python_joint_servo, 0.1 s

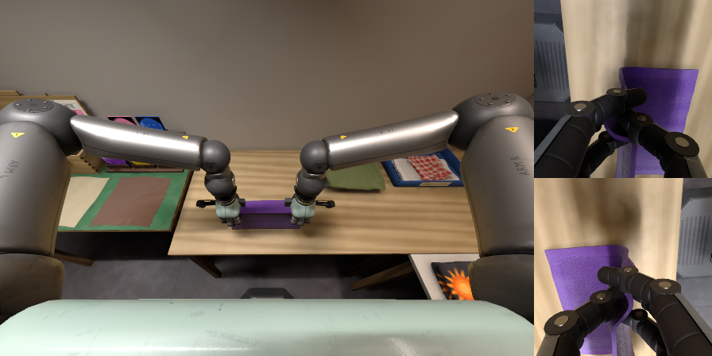R joints 96 28 -114 120 -69 -8 0, 415 -113 887, 3 0 -100, -100 0 -3, 0, tips 0 -7 145, 23 -13 140, 0 9 149, -23 -5 143. L joints 94 30 -112 121 -72 -10 -2, 413 121 889, 4 0 -100, 100 -1 4, 0, tips 0 3 143, 23 12 140, 0 -13 150, -23 5 143. Torso joints 769. Base. Head 0 52. Camera 130 0 1489, 61 0 -79, 0 -100 0
right.servo_j([1.668, 0.489, -1.990, 2.094, -1.206, -0.146, 0.002])
right.gripper.move(0.000)
right.move_thumb(0.000, -0.007, 0.145)
right.move_index(0.023, -0.013, 0.140)
right.move_middle(0.000, 0.009, 0.149)
right.move_ring(-0.023, -0.005, 0.143)
left.servo_j([1.636, 0.529, -1.946, 2.112, -1.249, -0.167, -0.032])
left.gripper.move(0.000)
left.move_thumb(0.000, 0.003, 0.143)
left.move_index(0.023, 0.012, 0.140)
left.move_middle(0.000, -0.013, 0.150)
left.move_ring(-0.023, 0.005, 0.143)
torso.move(0.769)
base.move(0.000, 0.000, 0.000)
head.move(0.001, 0.908)

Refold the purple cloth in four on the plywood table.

right.servo_j([1.648, 0.489, -2.000, 2.100, -1.197, -0.172, 0.005])
right.move_thumb(0.000, 0.018, 0.128)
right.move_index(0.023, -0.013, 0.139)
right.move_middle(0.000, -0.014, 0.139)
right.move_ring(-0.023, -0.010, 0.140)
left.servo_j([1.617, 0.526, -1.956, 2.115, -1.241, -0.191, -0.026])
left.move_thumb(0.000, -0.018, 0.129)
left.move_index(0.023, 0.011, 0.140)
left.move_middle(0.000, 0.013, 0.139)
left.move_ring(-0.023, 0.008, 0.140)
